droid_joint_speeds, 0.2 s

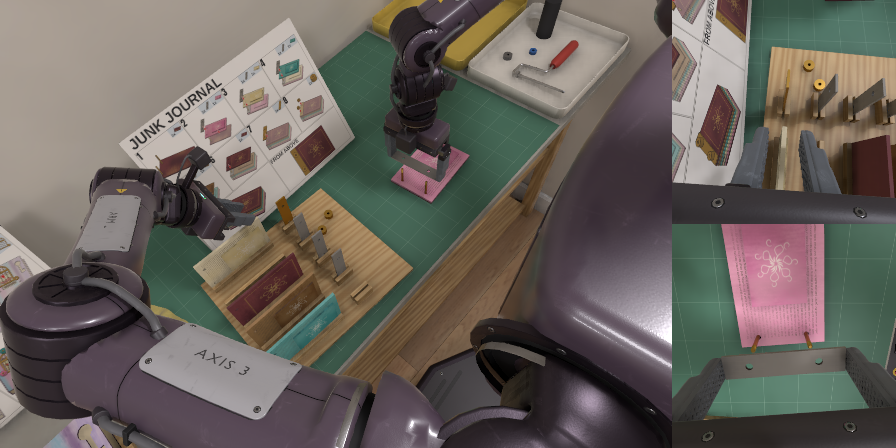R joints 94 47 -124 104 -59 -5 -126, 435 -237 94, 0 0 -100, -100 -1 0, 104. L joints 93 21 -128 60 -29 45 -128, 605 72 151, -9 -57 -82, -99 15 0, 26. Torso joints 826. Base. Camera 118 250 831, 41 -33 -85, -77 -63 -13

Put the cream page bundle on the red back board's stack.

[0.00, 0.00, 0.00, 0.00, 0.00, 0.00, 0.00, 0.18, 0.01, 0.02, -0.01, 0.02, 0.00, 0.00, -0.01, 0.76, 0.000, 0.000, 0.000, 0.00]
